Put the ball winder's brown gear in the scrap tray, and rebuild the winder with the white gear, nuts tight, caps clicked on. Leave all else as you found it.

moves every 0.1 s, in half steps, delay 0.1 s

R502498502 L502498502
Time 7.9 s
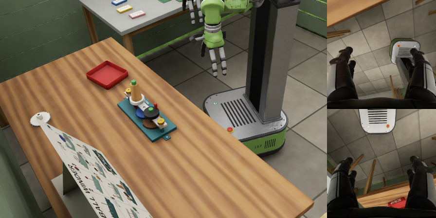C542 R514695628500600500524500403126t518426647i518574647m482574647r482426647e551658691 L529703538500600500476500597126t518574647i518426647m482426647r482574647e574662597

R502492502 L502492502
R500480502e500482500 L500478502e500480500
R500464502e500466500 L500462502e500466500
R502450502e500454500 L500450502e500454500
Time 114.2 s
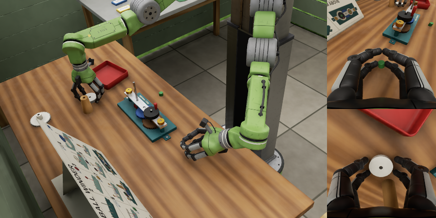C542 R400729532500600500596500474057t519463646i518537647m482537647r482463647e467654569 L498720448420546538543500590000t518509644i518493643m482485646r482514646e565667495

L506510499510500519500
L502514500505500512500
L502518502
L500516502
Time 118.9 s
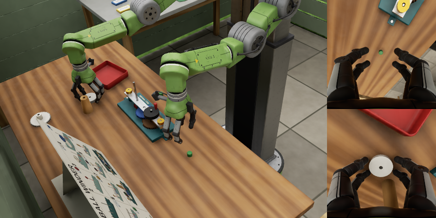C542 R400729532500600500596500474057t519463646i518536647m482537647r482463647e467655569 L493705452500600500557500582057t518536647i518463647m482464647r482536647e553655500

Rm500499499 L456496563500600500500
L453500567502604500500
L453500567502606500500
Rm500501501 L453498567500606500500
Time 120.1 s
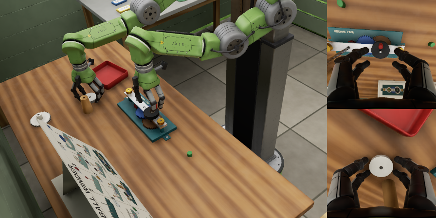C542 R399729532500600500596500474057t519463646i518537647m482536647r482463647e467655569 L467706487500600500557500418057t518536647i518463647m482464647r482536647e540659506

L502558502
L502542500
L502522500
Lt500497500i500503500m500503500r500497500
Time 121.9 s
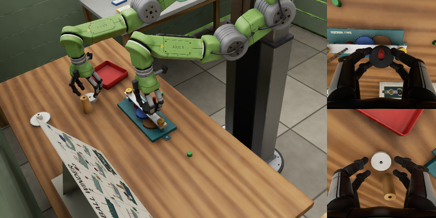C542 R400716532499600500596500474057t519463646i518537647m482536647r482464647e468652570 L467706484499600500557501418039t519527646i518472646m482473646r482527646e540659505

R504432500500502500500t500502501i500497500m500497500r500503500 L490492401i500513497m500512497r500488497
R516462496500510498500t500508501i500491500m500491500r500509500 L488498383
R536484494502522498500t500512500i500488500m500488500r500512500 L487498377t500490497i500515496m500514496r500486496
R569498491502544498500t500505500i500496500m500496500r500504500 L487498377498500500500t500489497i500517495m500516496r500484496
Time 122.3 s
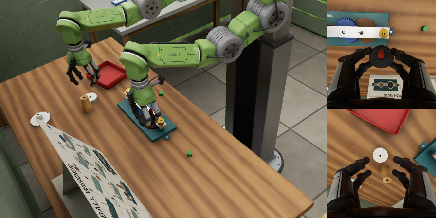C542 R403707531500600500594500466044t519470647i518530647m482530647r482470647e470650570 L464705462500600501557501418039t519527646i518472646m482473646r482527646e532656495

R597498486500562500500t500505498i500492498m500492498r500508498 L490500384t500487496i500519494m500518494r500482494
R617498482500574500500t500502500i500497500m500497500r500502500 L495514414
R625498479500578498500i500497500m500497500r500503500 L498534444
R628500477500580498500t500506499i500491498m500491498r500508498 L499568474m500518495r500482495
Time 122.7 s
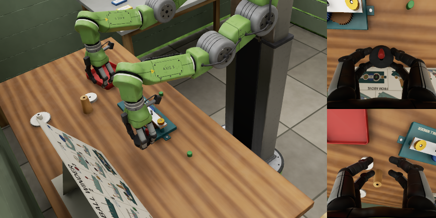C542 R424707528499600500568501427034t519475646i518525646m482524646r482475646e486658574 L462708443501600501557501418038t519527646i518472646m482473646r482527646e526653485

R624502475500578498500t500501500i500498500m500499500r500501500 L499592492
R606504477500566496500t500503499i500495499m500496499r500504499 L502594502
R580506480500550496500t500499501i500503501m500503501r500498501 L500574502
R547504489502530496500r500499501 L500546502
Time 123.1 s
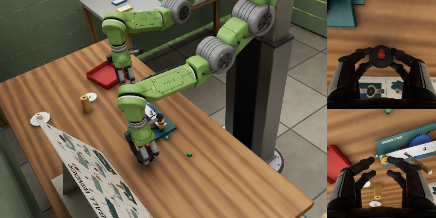C542 R445707523499600500528500404026t519478646i518520646m482521646r482479645e497663578 L462725441501600501556500417038t519527646i518472646m482473646r482527646e526658484

R522502496500514498500 L500524502t500490497i500514496m500514496r500486496
L500508504t500497499i500505499m500505499r500495499
Lt500501500i500499500m500499500r500501500
Lt500501500i500499500m500499500r500501500
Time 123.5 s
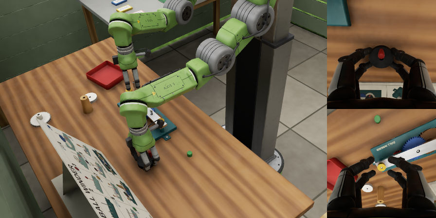C542 R448708522500600500522500402030t519477647i518523646m482522646r482477646e498664578 L462729442500600500556500417040t519528646i518471646m482472646r482528646e526659484

Lt500502500i500498500m500498500r500502500
Lt500502500i500498500m500498500r500502500
Lt500506500i500494500m500494500r500506500
Lt500507500i500492500m500494500r500506500
Li500492500r500506500
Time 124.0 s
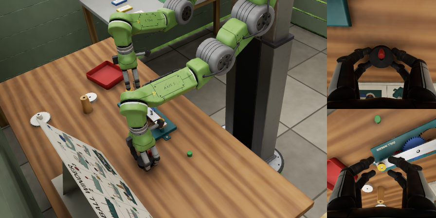C542 R448708522500600500522500402030t519477647i518523646m482522646r482477646e498664578 L462729442500600500556500417049t519532646i518468646m482468646r482532646e526659484

Li500496500
L502496502
L502482502i500501500
L502462500
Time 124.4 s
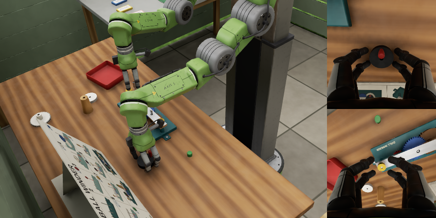C542 R448708522500600500522500402030t519477647i518523646m482522646r482477646e498664578 L462729442500600500556500417058t519536646i518463646m482465646r482536646e526659484

L502430500
L502406504t500498500i500502500m500502500r500498500
L506412516500504500500t500492500i500508500m500508500r500492500e500484504
L511434529500510500500t500488500i500512500m500511500r500488500e505496514
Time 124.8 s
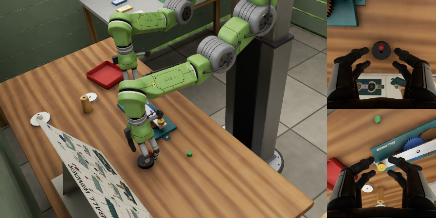C542 R448708522500600500522500402030t519477647i518523646m482522646r482477646e498664578 L462714442499600500556500417056t519535646i518464646m482465646r482536646e527656485

L520464554502520498500t500489500i500512500m500511500r500489500
L524484578502528498500t500498500i500504500m500504500r500496500
L530498595502534498500t500494499i500510498m500510498r500490498
L531500601500534500500t500498500i500502500m500502500r500498500
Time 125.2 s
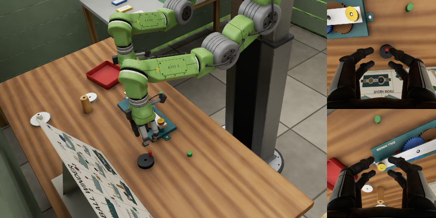C542 R448708522500600500522500402030t519477647i518523646m482522646r482477646e498664578 L465707451500600500546500411034t519525646i518475646m482475646r482525646e531658491

L530500593500532500500t500495499i500506499m500506499r500494499
L524502580502528498500t500501501i500498501m500497501r500502501
R502500500 L515504553502518498500m500498501
L507504527502510498500m500497501
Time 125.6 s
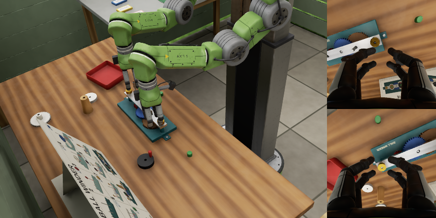C542 R448708522500600500522500402030t519477647i518523646m482522646r482477646e498664578 L471707470499600499525499403026t519521646i518479646m482480645r482521645e540662500

L503502510
hold
hold
hold
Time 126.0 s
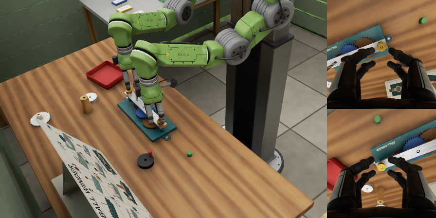C542 R448708522500600500522500402030t519477647i518523646m482522646r482477646e498664578 L471708473500600500521500402030t519523647i518477646m482477646r482523646e541662502

hold
hold
R500504502 L500504502
R500510500 L500510502
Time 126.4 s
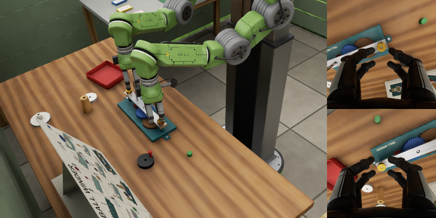C542 R448708522500600500522500402030t519477647i518523646m482522646r482477646e498664578 L472708473500600500521500402030t519523647i518477646m482477646r482523646e541662502

R500522500 L502522502
R502530500 L502530502
R502528502 L502530500
R502518502500500500500t500503500i500498500m500498500r500502500 L500518500t500497500i500502500m500502500r500498500
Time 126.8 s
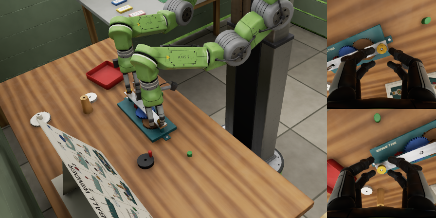C542 R448713522500600500522500402030t519477647i518523646m482523646r482477646e499666579 L472713473500600500521500402030t519523647i518477646m482477646r482523646e542664502

Rt500505500i500496500m500496500r500504500 Lt500495500i500504500m500504500r500496500
R502502502r500504500 L502502502t500495500i500504500m500505500
Rt500505500i500496500m500496500r500504500 L502500502500498502500t500495500i500504500m500505500r500496500
Rt500505500i500496500m500496500r500504500 Lt500495500i500505500m500505500r500496500
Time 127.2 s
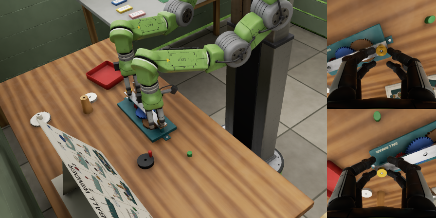C542 R448715522500600500522500402023t519481647i518520646m482520646r482480646e499667579 L471715473500600500521500402023t519519647i518480646m482480646r482520646e542665502

Ri500496500m500501500r500505500 L502498502t500500499i500499500r500496500
Rt500501499i500498499m500497499r500503499 Lt500498499i500502500m500501500r500499500
Rt500507497i500489496m500487495r500513495 Lt500489496i500514495m500511496r500489496
Rt500514493i500479490m500476490r500523489 Lt500480492i500526489m500523489r500478490
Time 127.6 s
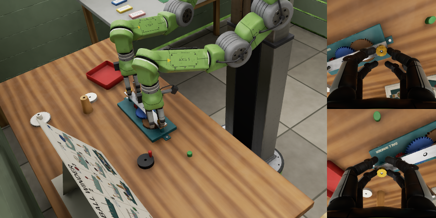C542 R448715522500600500522500402014t519486646i518515646m482519646r482482647e499667579 L471715473500600500522500402022t519518647i518481647m482485646r482516646e542665502

R500500502500486500500t500519490i500473486m500468484r500531484 L502498500500488500500t500475488i500532483m500528484r500472485
R501498506500464500500t500513493i500481490 L504498498500464500500i500531484m500520489r500480489
R497498510500432500500t500505497i500492496m500478490r500522490 L507498493500432500500t500477490i500531485r500482491
R493498515500402500500t500498501i500502501m500488496r500513496 L511498489500402500500i500530486m500517492r500484492
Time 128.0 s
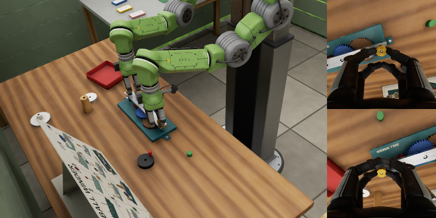C542 R448715523500600500538500407000t519494642i518504641m482517646r482483646e499666579 L472715472500600500538500407018t519516646i518483646m482495642r482506642e543664502

R489498515500382500500t500492503i500511504m500497499r500504499e501478506 L513498489500382500500t500478490i500529486m500516492e502494498
R487498513498376502500i500511504 L517498492500376500500t500479491i500528487m500515492r500485492
R485498508498376500500t500498500i500504501m500492497r500509497 L517498494502376500500t500481492i500526489m500513493r500487494
R483500506500376500500t500509496i500488494m500480492r500520491 L520498498502374500500t500482493i500524490m500511495r500489495
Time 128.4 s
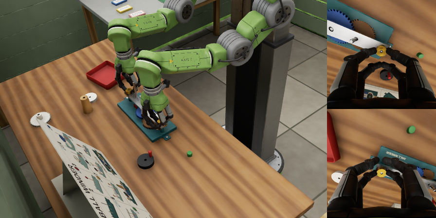C542 R445715525500600500593500464011t519487645i518513645m482518646r482482647e499662580 L474715470500600500593500463018t519516647i518482646m482495643r482506642e545662502

R482498500500376502500t500518491i500475487m500470485r500531484 L520498502500374500500t500483493i500522490m500510495r500490495
R483498496500374502500m500469484r500531484 L519498506500374500500t500484494i500521492m500508496r500491496
R485498493500374500500t500508496i500488494m500473487r500527487 L517498510500376500500t500485494i500519493m500507497r500493497
R487498489498376500500t500501499i500498499m500483493r500518493 L515498512500376500500t500486494i500518493m500506497r500494497
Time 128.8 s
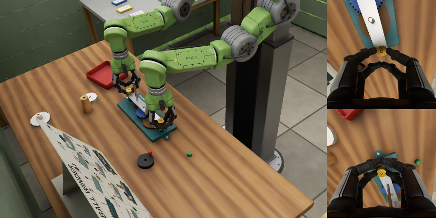C542 R441715525500600500587500549000t519494642i518504641m482517646r482483646e496658578 L478715470500600500587500549018t518517647i518482647m482495643r482506643e548659503

R491498487498376500500t500494502i500508503m500493498r500508498 L512498515500376500500t500486495i500517494m500505498r500495498
R492498485498376502500t500491503i500512504m500497499r500504499 L508498517500374500500t500487495i500516494m500504498r500496498
R498498482500376502500i500510504r500504499e495494494 L504498520500374500500e507488507
R502498482500376500500t500504498i500495498m500485494r500516494 L500498520500374500500t500488495i500515494m500503498r500497498
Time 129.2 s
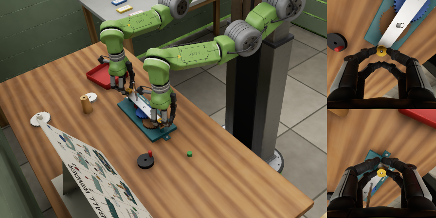C542 R439715522500600500518500598009t519487644i518512644m482518646r482482646e494655576 L480715474500600500518500598019t518517647i518482647m482495643r482507643e551656505

R504498483500376500500t499515493i500480490m500473488r500527487 L496498519500376500500i500514495r500497499
R509498485498376500500t499519492i500475487m500469485r500532484 L494498517500376500500
R511498489498392500500t500512495i500483491r500531484 L493498515500392500500t501486495i499517494m500505498r500495498
R509498493500420500500t500504498i500493497m500478490r500523490 L493498509500420500500t501485494i499518493m500507497r500493497
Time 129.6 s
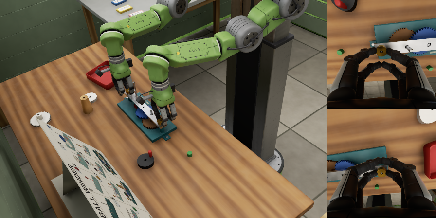C542 R440715518500600500436500577000t518494642i518505640m482517646r482483646e494653574 L479715477500600500436500577019t518517647i518482647m482494643r482507643e551652506

R508498495500452500500t500502499i500496498m500481492r500520491 L496500504500452500500t500493498i500510497m500503499r500497499
R504498500500478500500t500493501i500505502m500490496r500511496 Lt499500500i500501500m500499500r500501500
Rt500485504i500516505m500502500r500499500 Lt499501500i500499500
R500498502500502500500t500483504i500520506m500506501r500495501 L502500500500502500500t500502500i500498500m500498500r500502500
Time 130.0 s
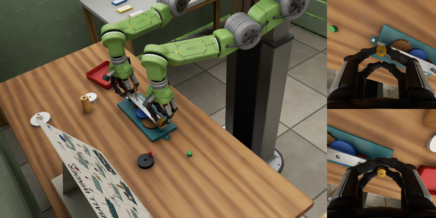C542 R441715518500600500416500555001t518490643i518507642m482517646r482482646e494652574 L478715478500600500417500555021t518518647i518481647m482494643r482508643e550651506

R498498504500524500500t500488503i500515504m500506501r500494500 L504500500500522500500t500502500i500498500m500498500r500503500
R495498507500556500500t500495501m500505501r500495500 L508498495500554500500t500502499i500497499m500497500r500503500
R493500511500588500500m500502500r500498500e498492502 L511498491500586500500t500505500i500495500m500489502r500509502e504522500
R493498515500610500500e499494506 L511498487500610500500t501503500i500497500m500488503r500510503e504524498
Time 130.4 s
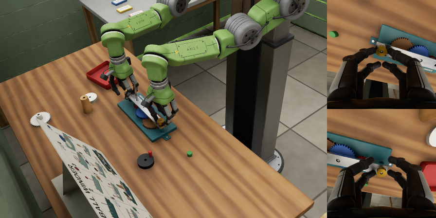C542 R440715518500600500427500569032t518476646i518523647m482523647r482477646e493653574 L479715478500600500427500569025t518520647i518479647m482492643r482510643e551651506

R496498519500620500500t500501500e503506508 L509500485500620500500t501502500i500499500m500489503r500510503e500512498
R500500520500622500500i500499500 L504498483500624500500m500493502
R502498520500624500500 L500498482500624500500r500504501
R506500519500624500500 L496498482500624502500
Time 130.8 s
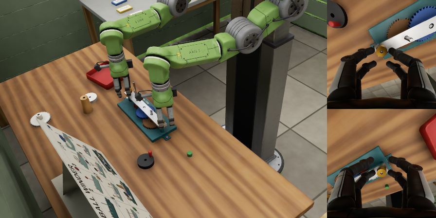C542 R439715521500600500500500600032t518476646i518524647m482523646r482476647e494654576 L480715474500600500500500600031t519523647i518477647m482480646r482521646e551655505

R510500517502624500500 L492500485500626500500
R514500515502624500500 L491500487500626500500m500499500
R517498512502624500500 L487498489498624500500
R519500508500626500500 L485498493500624502500
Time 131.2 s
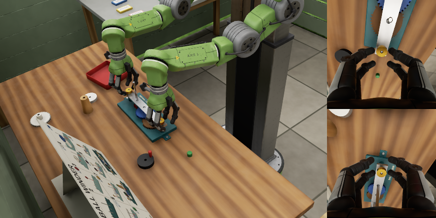C542 R441715525500600500583500555031t518477646i518523647m482523646r482477647e497659579 L478715471500600500584500555031t519523647i518477647m482478647r482522647e548658503

R521500504500626500500 L482498498500624502500
R520500500500624500500 L482500502500624500500
R520498496500624498500 L484500506498624500500
R517498492500624498500e502508498 L485498510498626500500
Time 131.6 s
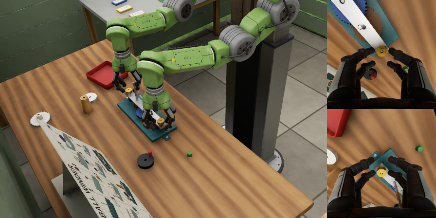C542 R445715525499600500596501471031t518477646i518523647m482523646r482477647e499663580 L474715470500600500596500471031t519523647i518477647m482477647r482522647e544660502

R515498490500622498500 L487498513500624500500
R513500489500620500500 L489498515500620500500
R509500489500598500500 L495498515500596500500
R507500491500562500500 L497498510500562500500
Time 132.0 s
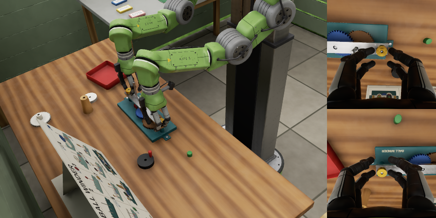C542 R448715523500600500541500409031t518477646i518523647m482523646r482477647e499666579 L472715472500600500541500409031t519523647i518477647m482477647r482522647e542663502

R504498496500530500500t500505500i500495500m500495500r500505500 L501500506500530500500t500494500i500505500m500505500r500495500
hold
Ri500495500r500505500 Lt500494500i500505500m500505500r500494500
Rt500505500i500495500m500495500r500505500 Lt500499500i500505500m500505500r500495500
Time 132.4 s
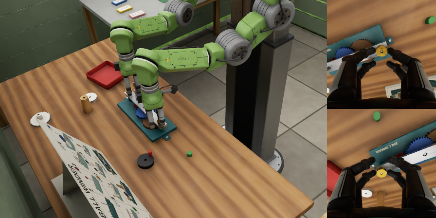C542 R448715522500600500522500402022t518481646i518519647m482520646r482480647e499666579 L472715473500600500522500402023t519519647i518480647m482481647r482519647e542663502

Ri500495500m500495500r500501500 Lt500495498i500505498m500505498r500495498
Rt500502499i500496498m500495498r500505498 Lt500486494i500518493m500516493r500484493
Rt500507497i500487495m500486494r500515494 Lt500478490i500528486m500525487r500474486
R500498504500486500500t500514493i500479489m500476488r500526488 L502498500500488502500t500478490i500529486m500523488r500477488
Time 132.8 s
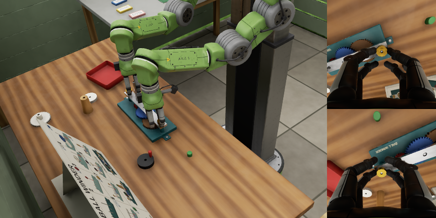C542 R448715522500600500522500402014t518485646i518515646m482518647r482481647e499666579 L472715473500600500522500402020t519518647i518482646m482488644r482512645e542663502

R499498508500464500500t500514493i500480489m500474487r500527487 L504496496500464502500t500479491i500528487m500515493r500485492
R497498510500432500500t500508496i500488494m500476489r500525488 L505496491500432500500t500480492i500526488m500513494r500486494
R493498515500402500500t500501500i500499500m500484494r500516494 L509496489500402500500t500481492r500487494
R489496515500384500500t500493502i500509504m500495498r500506498 L513496489500382500500t500482492i500525489m500512494r500488494
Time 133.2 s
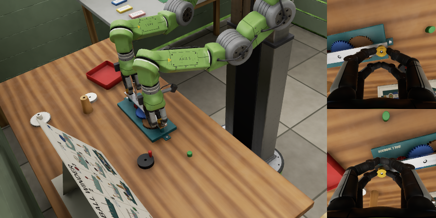C542 R447715524500600500553500415000t518492642i518503641m482517646r482483646e499665580 L472715472500600500552500415018t519517647i518483646m482494642r482505642e543662502

R487496511500378500500t500492503i500511504m500497499r500504499 L515498490500376500500t500482492i500524489
R485498508500376500500r500504499 L517498494500376500500
R483498506498374502500t500503500i500496499m500488496r500513496 L520496498500376500500i500524490m500511495
R482498502498374500500t500511495i500485493m500479491r500521491 L520498502502376500500
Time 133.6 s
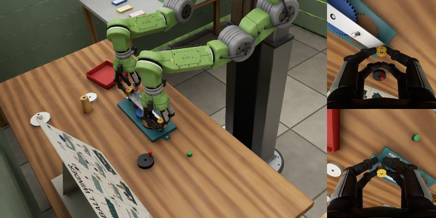C542 R444715526501600500599500485013t518485645i518513645m482518646r482482646e498661580 L475715470500600500599500485018t518517647i518483646m482494642r482505642e546658502

R484498498500376500500t500512495i500483492m500477490r500523490 L519498506502376500500t500483493r500489495e515492505
R485498491500376502500i500489494 L517498510500374500500
R487498489498376502500t500502499i500496499m500482493r500519493 L515498512500374500500
R491496487498376500500t500495502i500506503m500492497r500508497 L514498517500376500500
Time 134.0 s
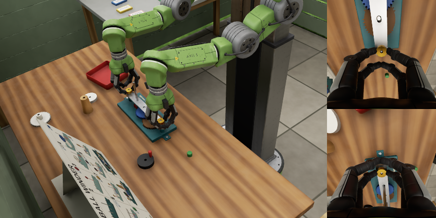C542 R441715524500600501574500567000t518492643i518504641m482517646r482483646e496657578 L479715471500600500574500567018t518517647i518483646m482494642r482505643e549656504

R494498484498376500500t500492503i500511504m500497499r500504499 L510498517500376500500i500523490
R498498482498374500500 L506498519500376500500i500523490m500510495r500490495
R502498482500374500500t500501499i500499499m500488496r500512495e495492492 L502498520500374500500i500522490e503488506
R506498483500376502500t500511496i500486494m500479492r500521491 L498498518500374500500t500484493e498498504
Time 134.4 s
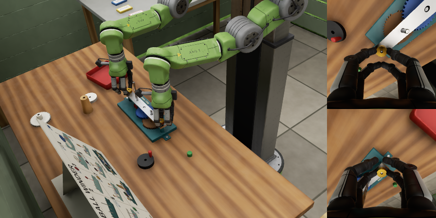C542 R439715521501600500496500600012t518485645i518513644m482519646r482482647e493654575 L480715475500600500496500600018t518517647i518483646m482494642r482505643e551652506

R511498485498376500500t500512495i500483493m500477491r500523490 L494498519500376500500
R511498489498392500500i500488495 L491498515500394500500
R509498493500422500500t500502499i500496499m500482493r500518493 L495498511500420500500
R508498497500454500500t500500499i500499500m500484494r500516494 L497498506500452502500t500492497i500512496m500505498r500495498e496504498
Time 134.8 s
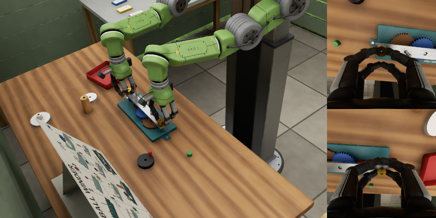C542 R441715518500600500425500566000t518492643i518504641m482517646r482483646e494652574 L479715478500600500426500567018t518517647i518482646m482494642r482505643e551650506

R504498500500478500500t500494501i500507502m500492497r500508497 L500498504500478500500t500500501i500501500m500501500r500499500
R502498502500494500500t500488503i500516504m500502500r500498500 L502498502500496500500t500501500i500499500m500499500r500501500
R500498502500502500500t500487504i500519505m500505501r500495501 Lt500501500i500499500m500499500r500502500
R498498504500524500500m500506501r500495501 L504500500500522500500t500501499i500498500m500498500r500502500
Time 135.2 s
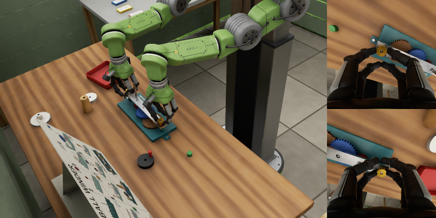C542 R441715517500600500416500555014t518483645i518513644m482519646r482481646e494652574 L478714478500600500417500555022t518519647i518481647m482492643r482507643e551651506

R497498506500556500500t500496501i500507501r500495500e498488500 L508498495500556500500t500502500i500498500m500497500r500503500e500504498
R493498511500586500500i500502500m500502500r500498500 L511498491500588500500t500505500i500495500m500490502r500510502e504514498
R491500515500608500500 L511498487500608500500t500504500m500489503r500512503
R496500519500620500500e503514508 L511502485500620500500t500502500i500498500m500490503r500511503e500512498
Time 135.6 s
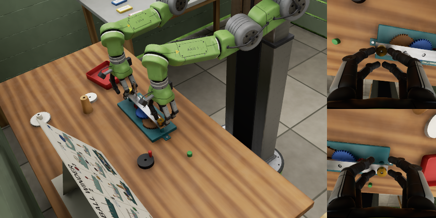C542 R440715519500600500448500585030t518477647i518523646m482523647r482477647e493653575 L480715477500600500448500586029t518522647i518478647m482487644r482513644e551654506

R498496518500624500500 L502496482500624502500m500493502r500507502
R502500520500624500500 L500500482500624500500i500501500r500504501
R506500521500624500500 L498500482500624500500
R512498519502624500500 L492498485500624500500r500502500
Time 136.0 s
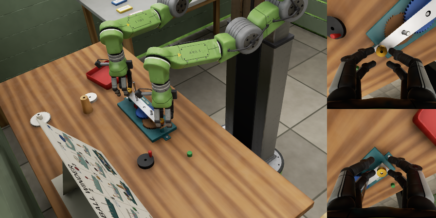C542 R439715522500600500521500598030t518477647i518523646m482523647r482477647e494654576 L480715473500600500522500598031t518523647i518476647m482479646r482521647e551655505

R514498515502626500500 L489498487500626500500m500499500
R517500510502626500500 L487498489498626500500
R519500508500624500500 L485498493498624502500
R521500504500624500500 L484500498500624502500
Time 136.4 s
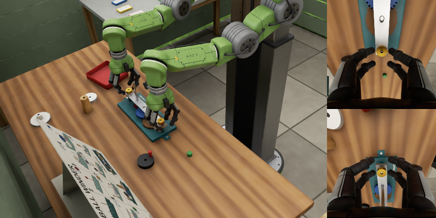C542 R442714525500600500594500535030t518477647i518523646m482523647r482477647e497660579 L478715470500600500594500535030t518523647i518477647m482477646r482523647e547658503

R520500502500624500500 L482498502500624500500
R518498496500624500500e504510500 L483498506500624500500
R517498492500624498500 L485498510500624500500
R517498488500622498500 L487500513500622500500
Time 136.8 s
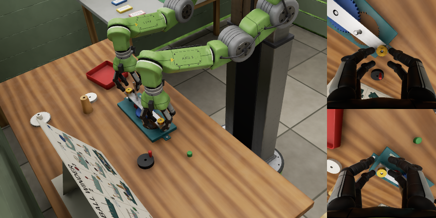C542 R446715525499600500587500450030t518477647i518523646m482523647r482477647e499663580 L474715470500600500587500450030t518523647i518477647m482477646r482523647e543661502

R513498487500620500500 L491498515498620500500
R509500489500598500500 L493498515500598502500
R505500493500562500500 L499500510500562500500
R504500498500530498500t500505500i500496500m500495500r500505500 L501498506500530500500t500493500i500506500m500505500r500495500
